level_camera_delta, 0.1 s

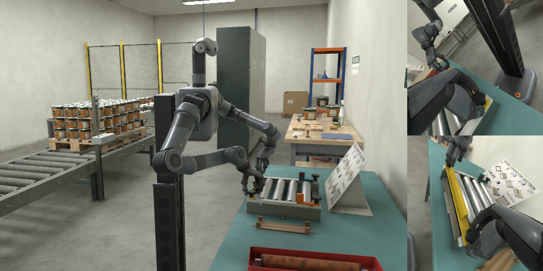R 218 556 1489, -2 100 0, 89 2 45, 43, tips 17 17 124, 26 77 125, 6 77 125, -13 40 66. L 322 554 1813, 1 100 -1, 63 0 77, 30, tips 19 -23 123, 26 -73 125, 6 -67 124, -14 -43 57. Base. Camera 666, 0 19 98, 100 1 0

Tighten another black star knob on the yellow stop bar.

R498499501500500500499t500500500i500500500m500500500r500500499 L494500503500501501504t500502500i500499500m500497500r500500500 B500500501
